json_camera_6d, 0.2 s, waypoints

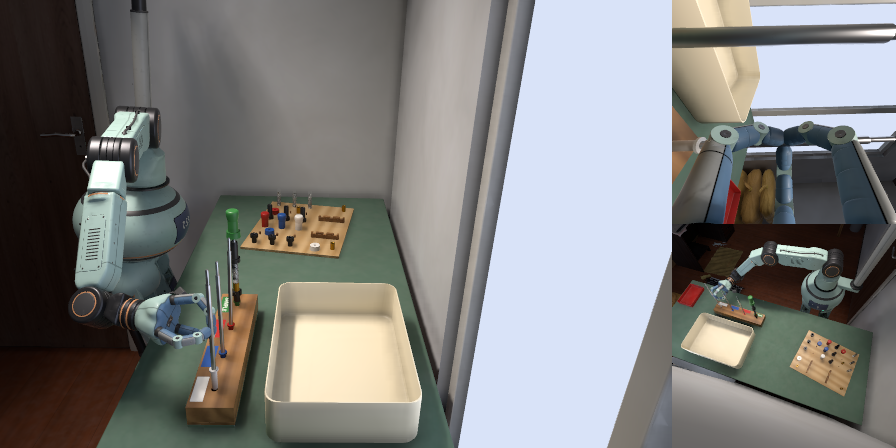R -227 192 976, 97 11 -21, -11 -58 -81, 4, tips 0 -8 133, 6 3 133, -13 8 133. Base. Camera 776, 3 -91 -41
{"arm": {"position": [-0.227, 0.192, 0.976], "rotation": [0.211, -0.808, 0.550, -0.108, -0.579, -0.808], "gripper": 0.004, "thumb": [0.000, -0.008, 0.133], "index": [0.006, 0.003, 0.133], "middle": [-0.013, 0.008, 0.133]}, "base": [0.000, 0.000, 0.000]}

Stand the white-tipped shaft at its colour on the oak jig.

{"arm": {"position": [-0.227, 0.197, 0.978], "rotation": [0.212, -0.807, 0.552, -0.107, -0.580, -0.807], "gripper": 0.000, "thumb": [0.000, -0.004, 0.131], "index": [0.001, 0.001, 0.129], "middle": [-0.008, 0.004, 0.130]}, "base": [0.000, 0.000, 0.000]}
